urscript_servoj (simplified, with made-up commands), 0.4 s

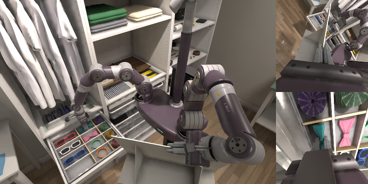R joints 27 43 29 77 0 32 153, 455 -389 38, -1 0 -100, -1 100 0, 16. L joints 50 -10 32 79 -138 -105 -89, 330 285 461, 23 -72 -65, -70 -59 41, 7. Torso joints 805. Base. Camera 598 460 959, -47 -62 -63, -78 63 -4
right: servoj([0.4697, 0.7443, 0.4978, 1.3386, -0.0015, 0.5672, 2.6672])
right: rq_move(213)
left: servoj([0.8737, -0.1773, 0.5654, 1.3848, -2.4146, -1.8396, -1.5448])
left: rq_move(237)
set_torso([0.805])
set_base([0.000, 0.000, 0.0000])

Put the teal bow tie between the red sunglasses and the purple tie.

right: servoj([0.4717, 0.7941, 0.5123, 1.3136, 0.0041, 0.5194, 2.6518])
right: rq_move(226)
left: servoj([0.8723, -0.1755, 0.5644, 1.3835, -2.4130, -1.8417, -1.5410])
left: rq_move(255)
set_base([0.000, 0.000, -0.0001])
